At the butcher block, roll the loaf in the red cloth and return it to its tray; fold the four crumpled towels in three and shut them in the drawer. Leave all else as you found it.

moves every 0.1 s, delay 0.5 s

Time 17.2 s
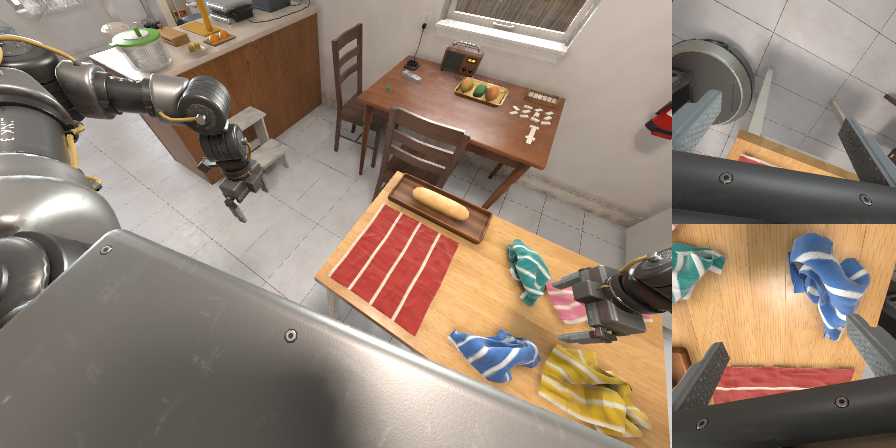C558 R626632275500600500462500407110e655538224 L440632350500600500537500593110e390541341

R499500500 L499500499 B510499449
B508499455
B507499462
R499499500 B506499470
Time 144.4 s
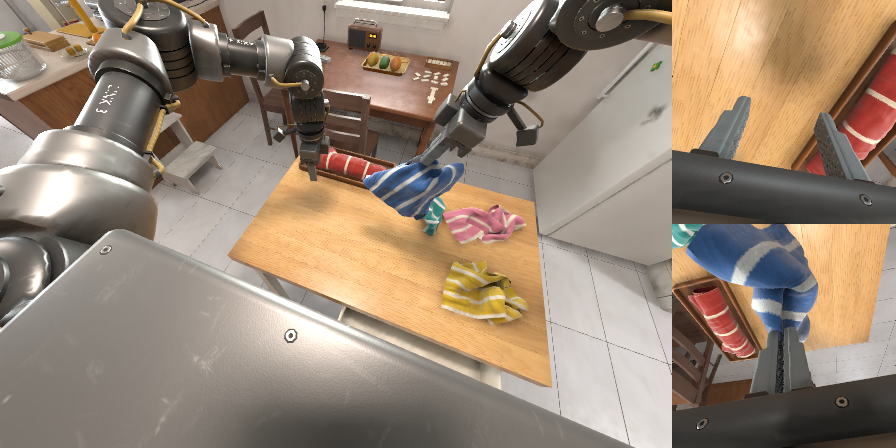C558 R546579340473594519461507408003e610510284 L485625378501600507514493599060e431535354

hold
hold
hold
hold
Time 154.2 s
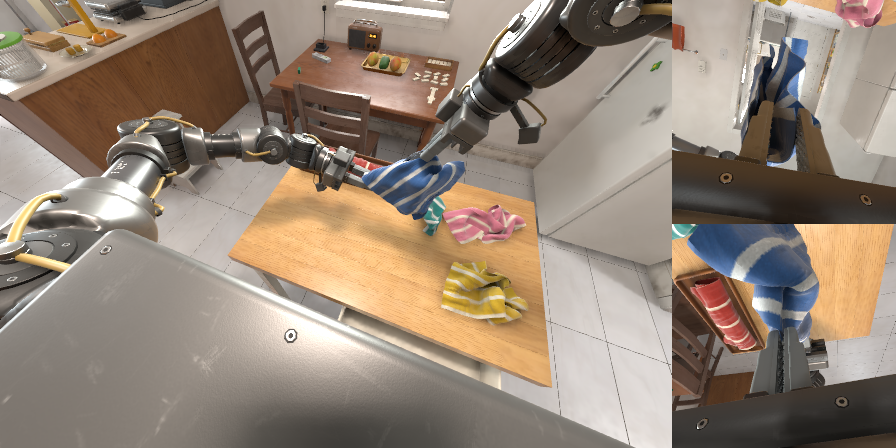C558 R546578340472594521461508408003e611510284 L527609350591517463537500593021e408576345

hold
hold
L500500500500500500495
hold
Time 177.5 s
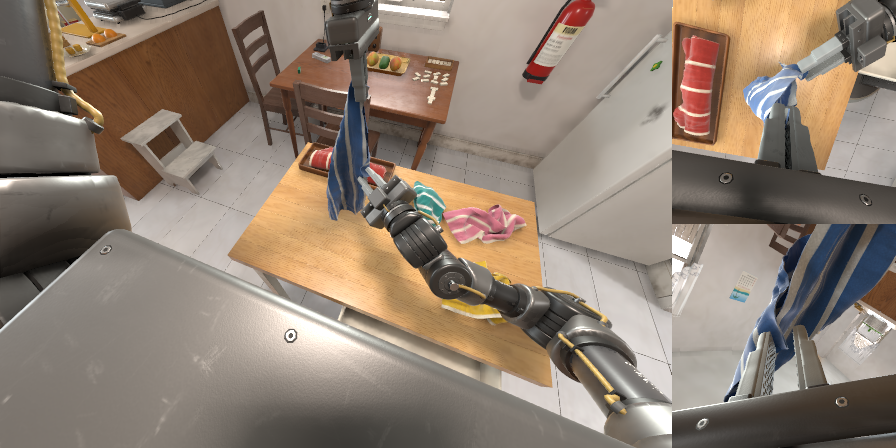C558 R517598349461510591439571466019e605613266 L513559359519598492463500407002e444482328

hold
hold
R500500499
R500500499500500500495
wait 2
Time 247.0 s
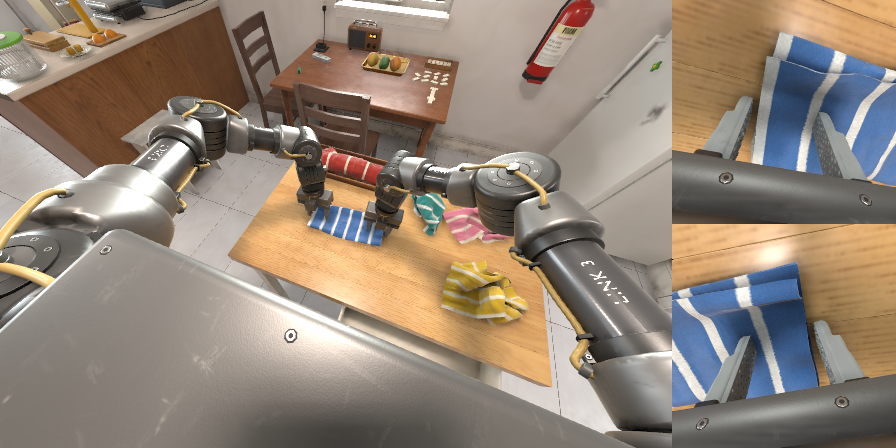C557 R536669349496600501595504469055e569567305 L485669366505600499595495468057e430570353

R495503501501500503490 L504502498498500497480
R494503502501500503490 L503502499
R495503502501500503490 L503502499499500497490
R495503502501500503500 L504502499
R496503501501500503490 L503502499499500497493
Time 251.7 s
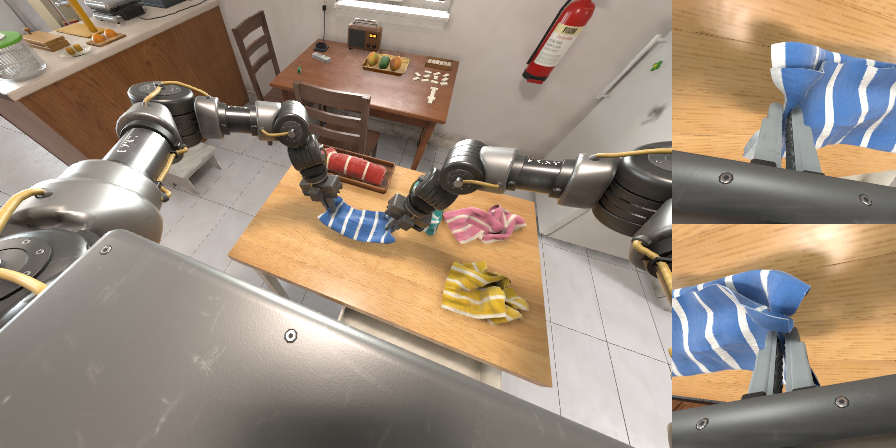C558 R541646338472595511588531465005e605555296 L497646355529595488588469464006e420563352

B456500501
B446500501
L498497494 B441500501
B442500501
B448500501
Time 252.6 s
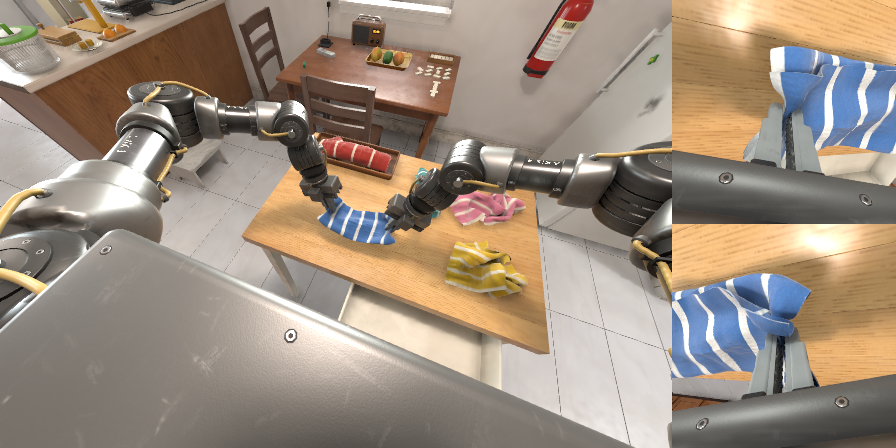C557 R541646338472595511588531465005e605555297 L497646356529595488588469464006e420563352

hold
hold
hold
hold
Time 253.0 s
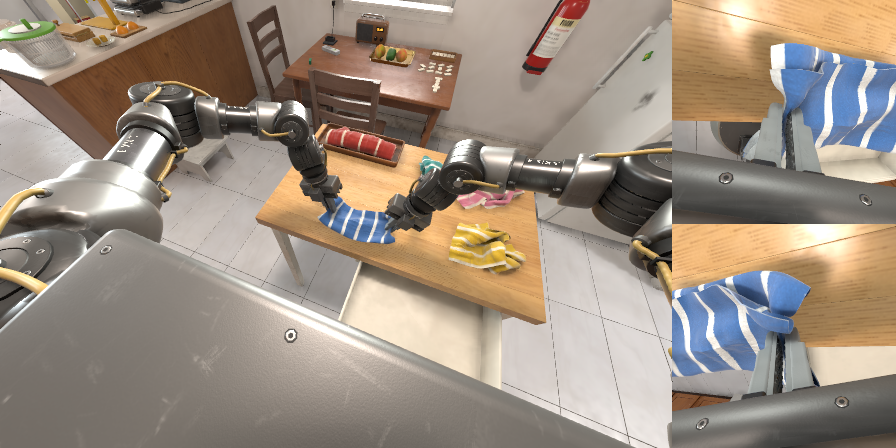C557 R541646338472595512588531465005e606555297 L497646356529595489588469464006e420563353

hold
hold
hold
hold
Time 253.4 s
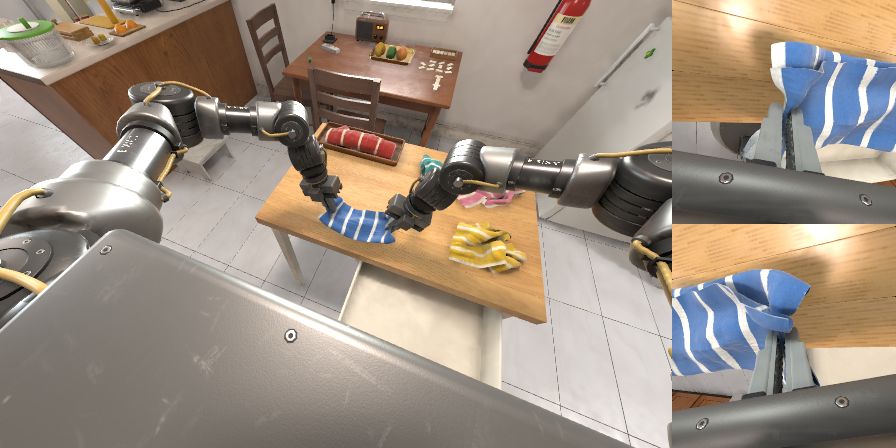C558 R540646338471595511588531465005e605555295 L497646355529595488588469464006e420563351

hold
R511499484501500500500 L511499484
R523500469 L523500469501500499500
R532500458501501500500 L532500458502500499500
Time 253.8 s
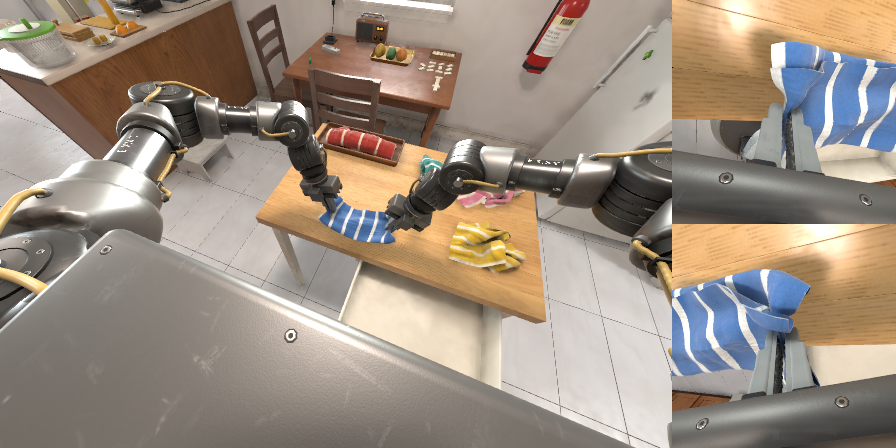C558 R541646338472595511588531465005e605555296 L497646355529595488588469464006e420563352

R532500458501501500500 L533499458
R530500460 L531499460501500500500
R527500462501500500500 L527501463501500500500
R526500464502500499500e531498472 L525501465501500499500
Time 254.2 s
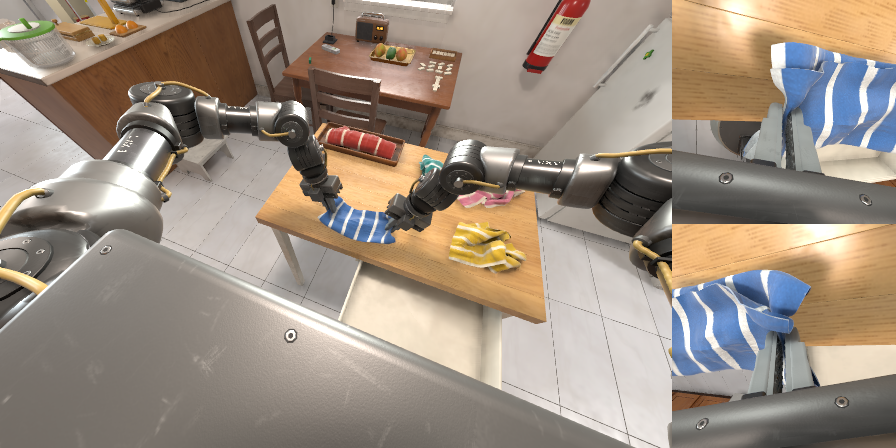C558 R542646337472595512588531465005e607555295 L498646354529595488588469464006e421563352

R526500465e529496472 L526501465502500499500
R525500466 L526500466
R525501467501500500500 L525500466502500499500
R524502467502501500500 L524501467502500499500
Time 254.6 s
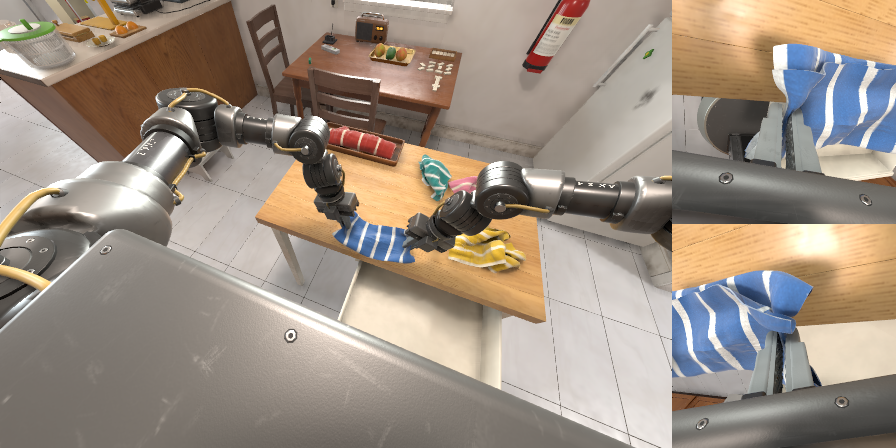C558 R553646321472595514588531464005e621555286 L510646339530595490588469464006e430566354

R523503468503501499500 L523503468503499499500e540504495
R523505468503501499500 L524505468503499499500
R524508467503500498500 L524507467503499498500
R524510468503500499500 L524509468503500498500
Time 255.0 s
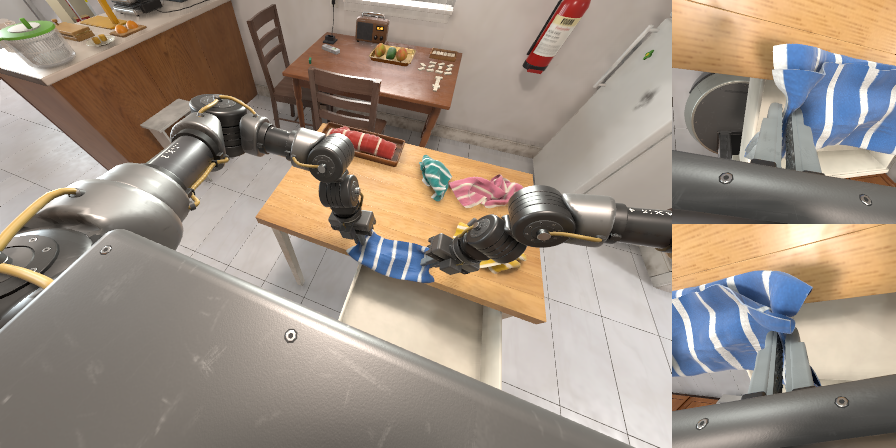C558 R563646308473595516588531465005e633554274 L520647325530595492588469463006e444570353

R522512469503500499500 L522512469504500498500
R520513473503501499500e516511459 L520513473504500498500
R517514476503501498500e512510465 L517514477503499498500
R514515483504501498500e509511469 L514515483503499499500
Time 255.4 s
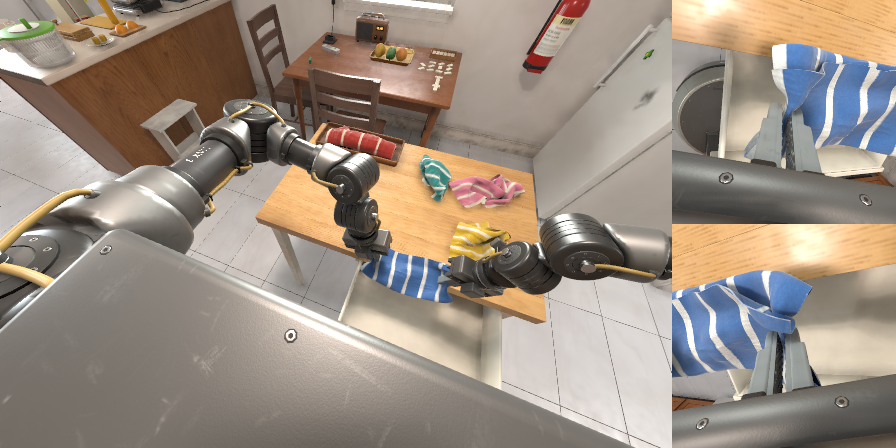C558 R573647294474595520588531465005e645557257 L530648311532595496588469463006e463572350

R511516489504501499500 L511516489503499499500
R508518494503500499500 L508518494503500499500
R506519497502500499500 L505519497503500499500
R504522499502500499500 L504522499502500499500
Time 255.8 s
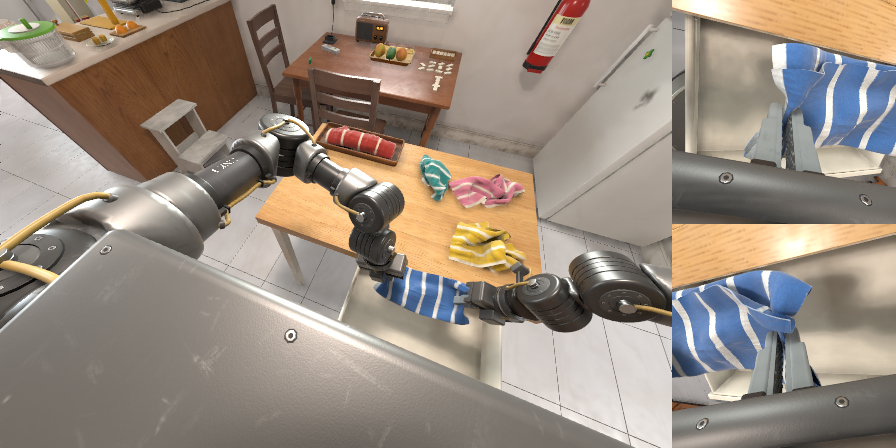C558 R581652284476594523589531466005e650560245 L538652301534594500587469462006e474576345

R503525499502501500500 L503525500502500498500
R503528500502501500500 L503529500
R504530500503501500500 L503530500502500499500
R503533501503500499500 L503533500502500499500e494520491
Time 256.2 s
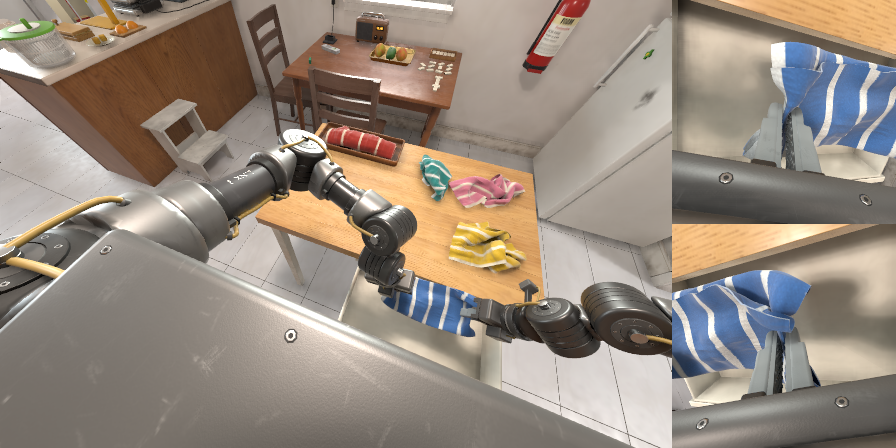C558 R585658278478594528589531467005e652565235 L542658296535594505587470462006e481582340

R503536500 L502536501502500499500e494520490
R502537502502500499500 L502537502502500499500e492520491
R502536502 L501536503502499498500e492519491
R500524502502500500500 L500524502e495513493
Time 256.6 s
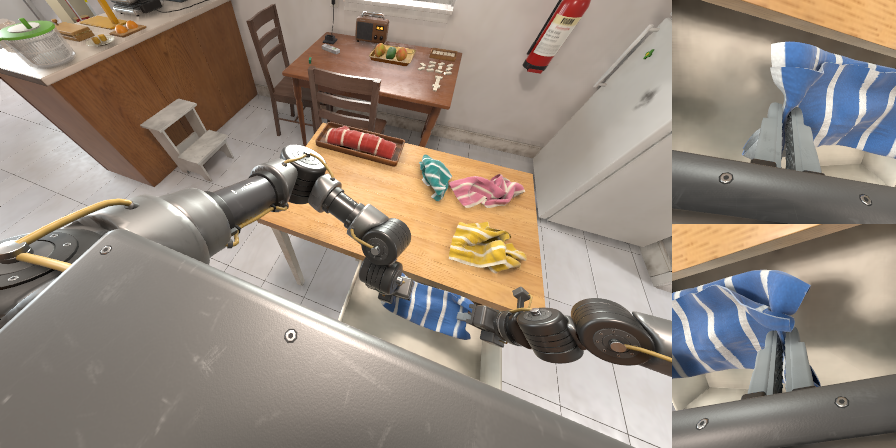C558 R587667278479593530589531467005e652571232 L544667295536593507587469461006e480589337

R500510500 Le497506497
L500501500
hold
hold
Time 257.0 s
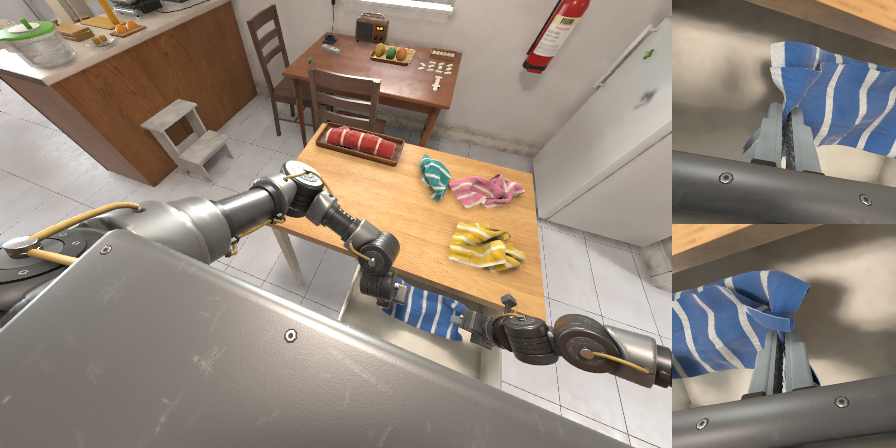C558 R588681278480593532589531468005e649580230 L545681296536593510587470460006e477597334

hold
R500505501 L500505501
R501511501 L500510501
R501514501 L499514501
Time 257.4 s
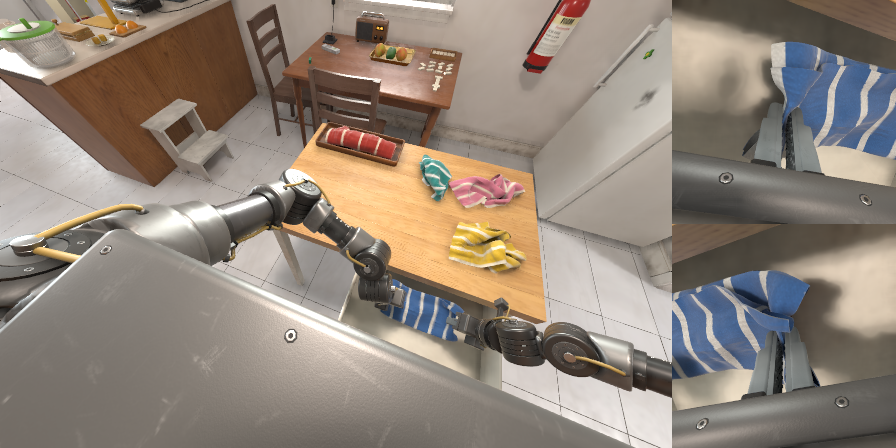C558 R588687279480592534590531468005e648584230 L545687296538592511587469461006e476600332

R501513501e496506506 L500513501
R500512500e496505506 L499512501
R501511501e496506504 L499511501
R500510500 L500510501
R501509501 L500509501
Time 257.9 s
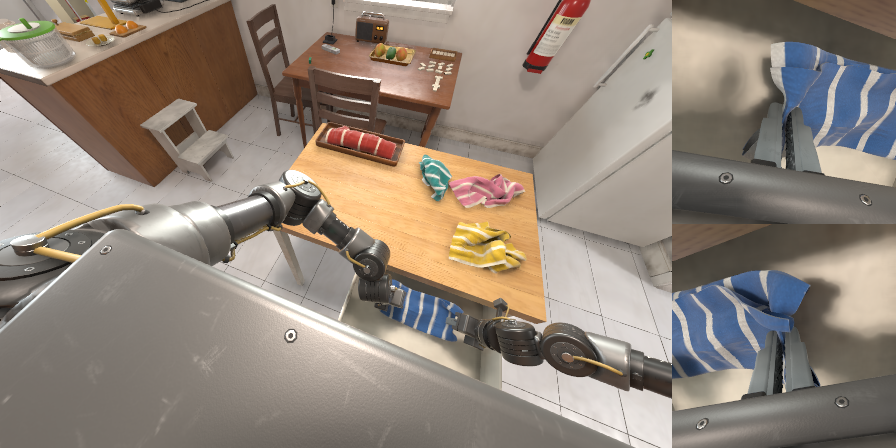C558 R589689279480592534589531468005e647585230 L545689297538592511587469461006e476601332

R501508500500501499500 L500508501500500501500
R501508500 L499508500
R501507500499500498500 L499507500501500502500
R501506500499500498500 L499506500
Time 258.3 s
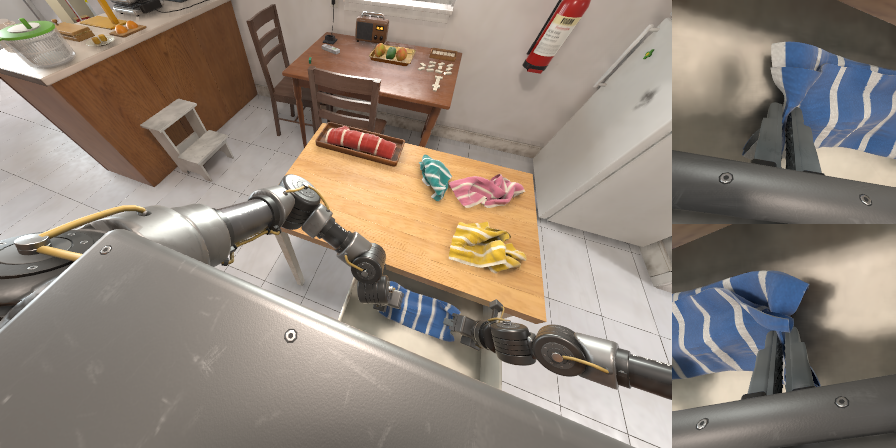C558 R589694279480592534590531468005e646588232 L545694297538592511587469461006e475603330

R501505500499500498500 L499505501501500502500
R500505500 L499505501
hold
R501501500
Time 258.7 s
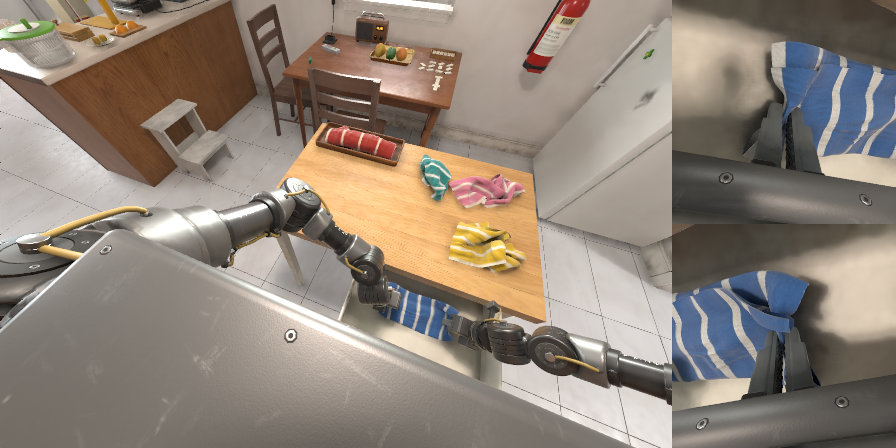C558 R589698279481592534590530467005e644590233 L545698297537592511587470461006e476605329

hold
hold
hold
hold
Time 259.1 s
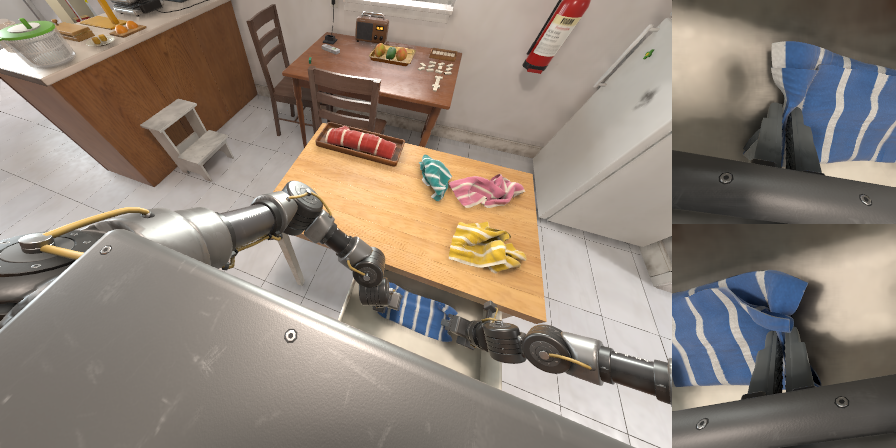C558 R589700279483593533590528467005e644591234 L545700297535593512588472461006e476606328

R500500499499500498510 L499500501501500502510
R501499499499501497511 L499500501501500503500
R501499500499501496500 L498500501501500503500
R501500500499501497511 L498500500501499503514
R500500500499500497500 L499500500502499503500
R501500500498500497500 L499500500502499504500
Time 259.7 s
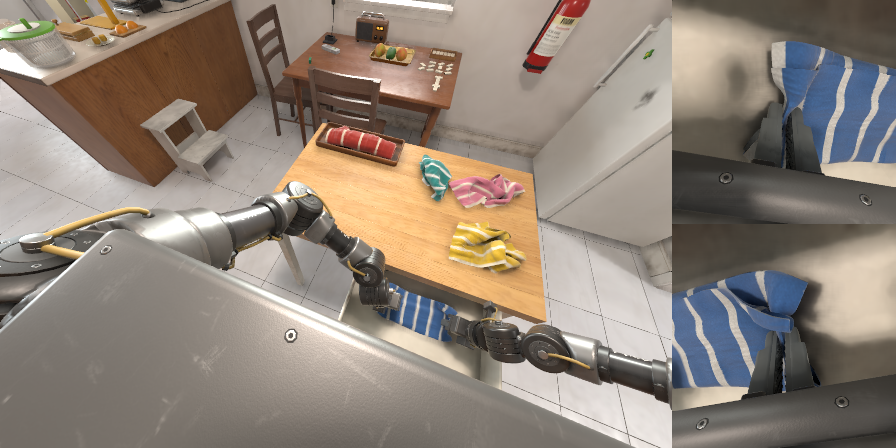C558 R590700279483593533590528467005e644591234 L545700297535593512588472461006e477606328

R502500499498500496500 L498500501502500504500
R504500498498501496500 L496500501501500504500
R505501497498501496500 L494500502501500504500
R507501497498501496500 L493500503502499504500
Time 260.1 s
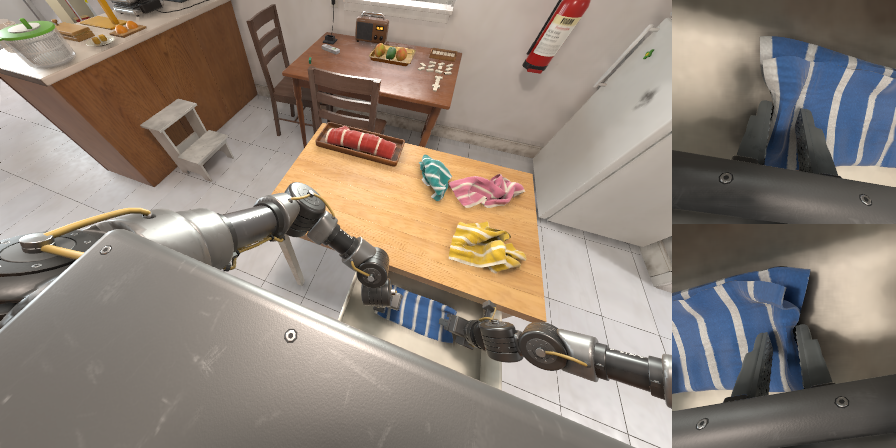C558 R590700279488594531591523466024e643592235 L544700298531594514589477461024e478606327

R508501497498500495500 L492501503502499504500
R509501496498500495503 L492501503502499505503
R508500497499501496500 L491501503502499505500
R507500497499501496500 L492501503502500504500
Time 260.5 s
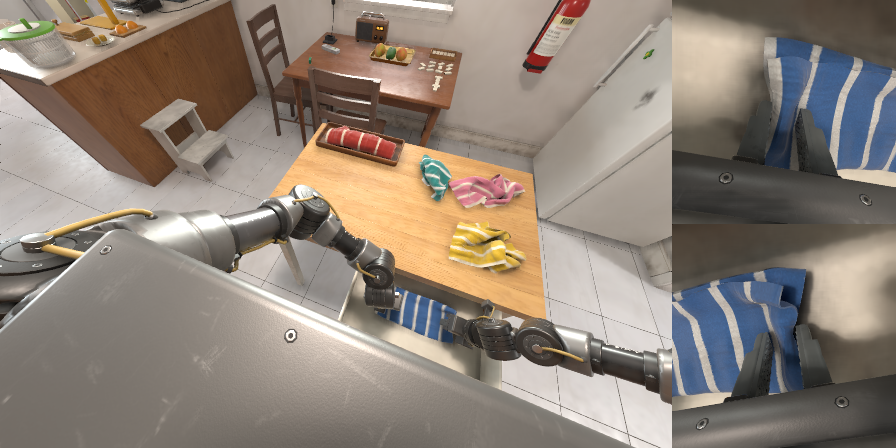C558 R591700279492595529592518465024e642592237 L543700298526595516590482461024e481606325

R507500497498501495500 L492501503502500504500
R505500498498500496500 L494500503501500504500
R503498499498500497500 L496498501500499504500
R502495498 L498495500
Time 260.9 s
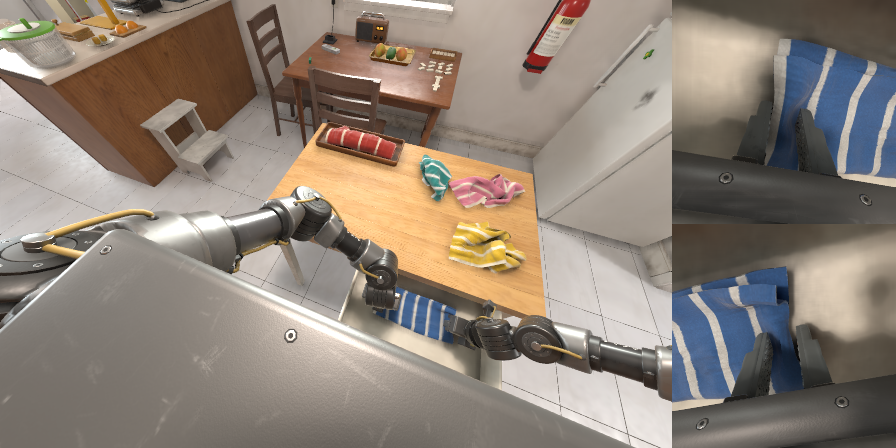C558 R594700277498596527593512464024e642591238 L540700299520596518592488461026e482606324

R500490497499500500500 L499489498
R500485495499500501503 L498484497499500500503
R498480496499500501500e506486502 L497480496
R498477495498500500500e506485503 L497478495499500501500
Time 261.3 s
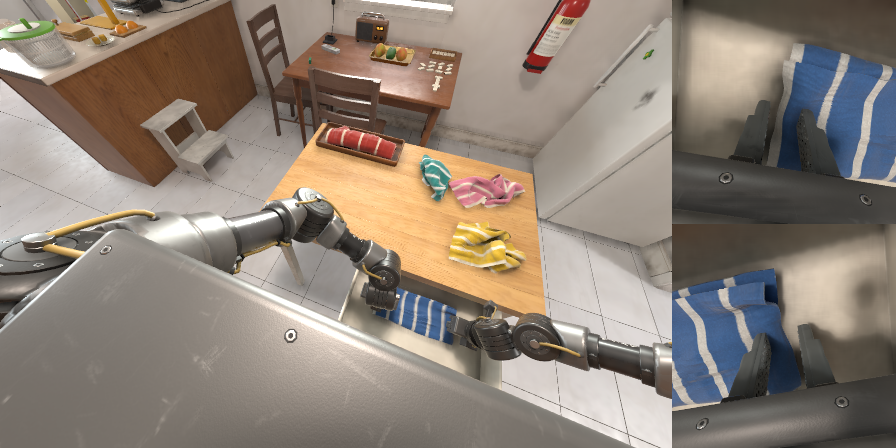C558 R597700276504597524593506463027e642591240 L537700300514597520592494462027e483606323

R498474495e506484502 L498474495499500501500e507487506
R499475495e506485500 L498475495e510483507
R499483496499500501500e505489500 L499482497e508486506
L499493498
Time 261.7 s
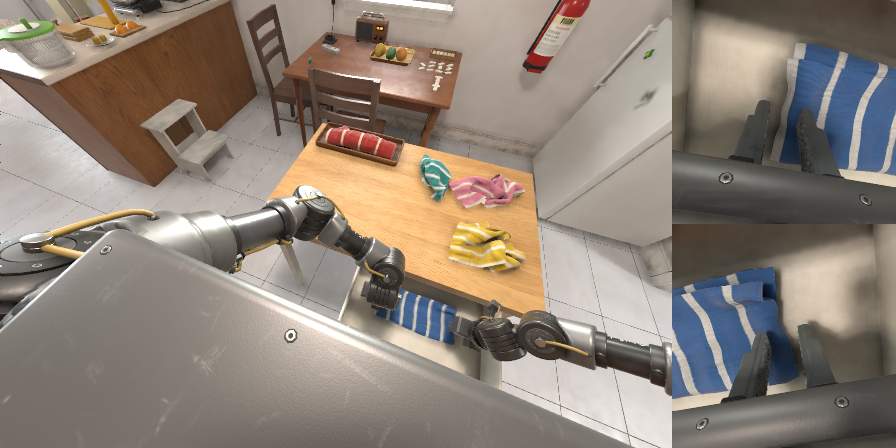C558 R597695275503597523593506463030e644588239 L537695300514597519592495462027e483605325

hold
hold
hold
hold
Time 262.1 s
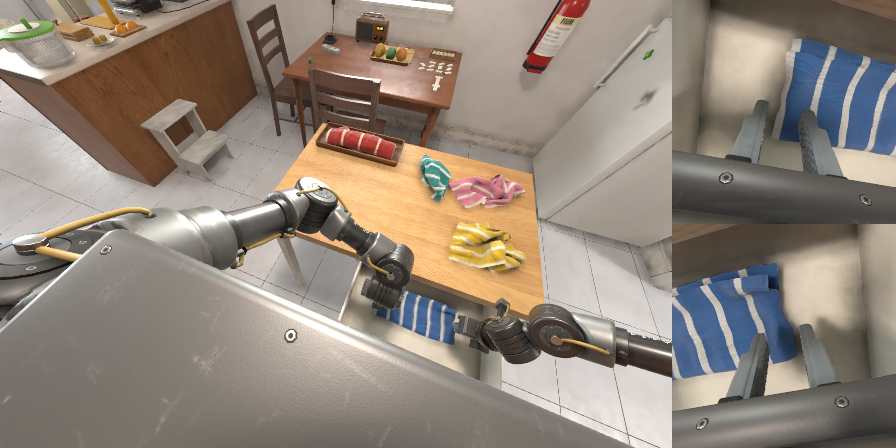C558 R596687273503597522593505463030e646584239 L536687298513597518592495462030e485601326

R499489498499503500500 L498489498498501499500e501489507
R499479497498505501503 L497479496497501498503e504478513
R498472497498506502500 L495473497496501498500e505470517
R499473497498506502500 L495474497496500498500e506469515
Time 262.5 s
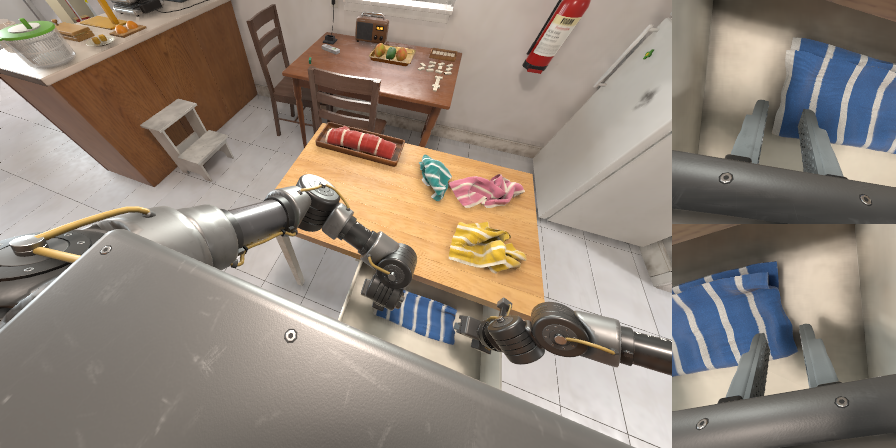C558 R596686273503598521593506463030e646582239 L536686298513597518592495462030e487599327

R499473498498506502500 L495474498496500499500e504469515
R499475499497506502500 L496474499496500499500e503468514
R499475499497507502500 L495475500496501498500e499471514
R498476500497507502500 L495475501496500498500e498470514
